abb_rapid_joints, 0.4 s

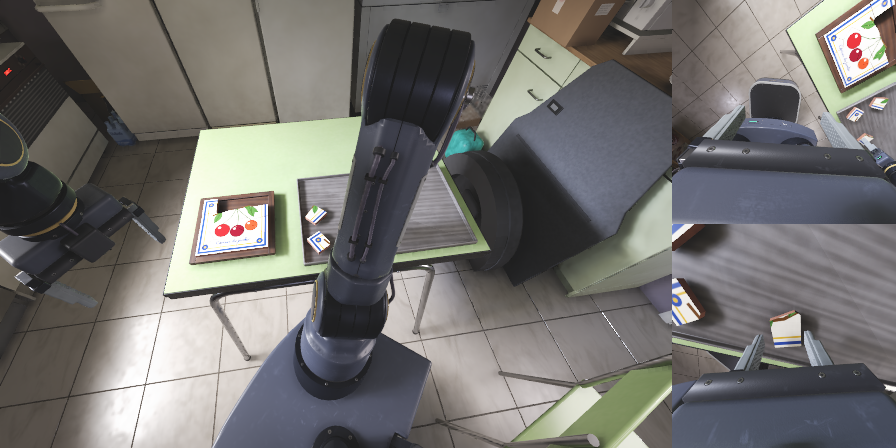R joints 59 3 -19 128 -5 30 -42, 117 -480 50, 1 0 -100, -52 -85 -1, 57. L joints -48 30 0 77 -13 88 50, 373 -59 318, 0 0 -100, 0 -100 0, 110. Torso joints 443. Base. Head -60 55. Camera 7 -64 685, 28 -49 -82, -87 -49 0
T_ROB_R: MoveAbsJ [59.2,3.2,-18.9,127.9,-5.4,29.6,-42.3], vmax, fine, tool0;
T_ROB_R: g_MoveTo 57.3;
T_ROB_L: MoveAbsJ [-48.2,30.2,0.0,77.0,-13.2,88.1,50.4], vmax, fine, tool0;
T_ROB_L: g_MoveTo 110.0;
Set_torso [442.8];
Set_base [0.0,0.0,0.0];
Set_head [-60.3,55.4];

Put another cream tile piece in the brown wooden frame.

T_ROB_R: MoveAbsJ [59.6,3.8,-19.3,127.8,-5.5,29.0,-42.9], vmax, fine, tool0;
